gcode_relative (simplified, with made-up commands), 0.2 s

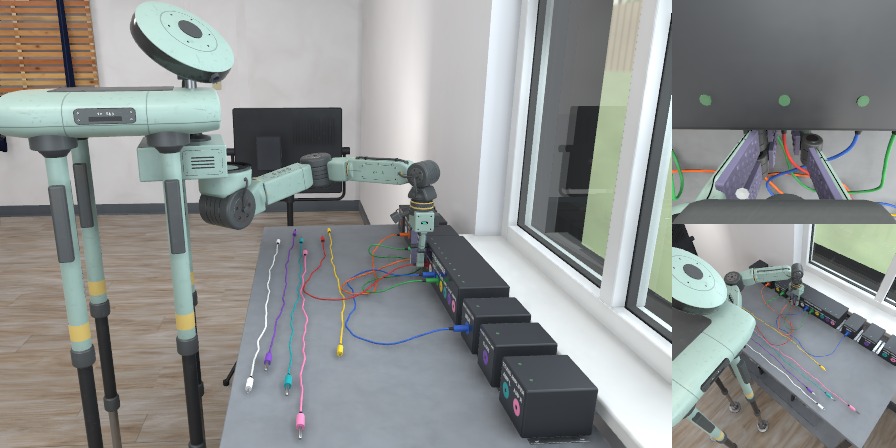R 745 -58 54, 0 0 -100, -18 -98 0, 13. Base. Camera 155 -1431 597, 24 93 -29, 97 -25 0

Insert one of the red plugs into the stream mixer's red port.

G91 G1 X0.0 Y0.0 Z0.0 A-0.1 B0.0 C0.0 S22.8
M100 (base) -0.3 0.1 0.0
